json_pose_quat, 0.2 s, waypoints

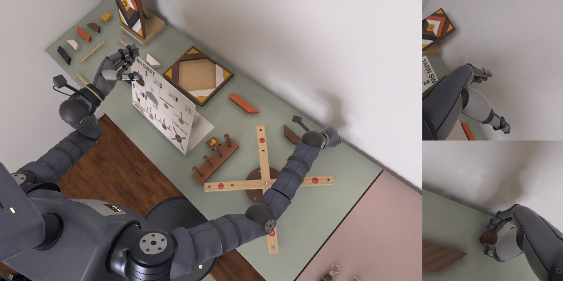R 641 -576 35, 0 0 -100, 78 -62 0, 28, tips 15 25 124, 24 68 125, 6 68 125, -10 40 59, -21 40 54. L 535 30 490, 59 -80 -9, -80 -60 3, 96, tips 15 12 123, 21 -106 124, 4 -106 125, -13 -107 122, -28 -104 102. Base. Camera 214 -430 1014, 28 28 -92, 35 -92 -17
{"right": {"position": [0.641, -0.576, 0.035], "rotation": [0.001, -0.901, -0.435, 0.000], "gripper": 0.028, "thumb": [0.015, 0.025, 0.124], "index": [0.024, 0.068, 0.125], "middle": [0.006, 0.068, 0.125], "ring": [-0.010, 0.040, 0.059], "little": [-0.021, 0.040, 0.054]}, "left": {"position": [0.535, 0.030, 0.490], "rotation": [0.313, 0.665, -0.323, 0.596], "gripper": 0.096, "thumb": [0.015, 0.012, 0.123], "index": [0.021, -0.106, 0.124], "middle": [0.004, -0.106, 0.125], "ring": [-0.013, -0.107, 0.122], "little": [-0.028, -0.104, 0.102]}, "base": [0.000, 0.000, 0.000]}

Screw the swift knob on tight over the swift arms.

{"right": {"position": [0.641, -0.576, 0.053], "gripper": 0.013, "thumb": [0.016, 0.039, 0.121], "index": [0.023, 0.061, 0.124], "middle": [0.006, 0.062, 0.123], "ring": [-0.010, 0.041, 0.057], "little": [-0.021, 0.041, 0.053]}, "left": {"rotation": [0.313, 0.665, -0.323, 0.597]}}
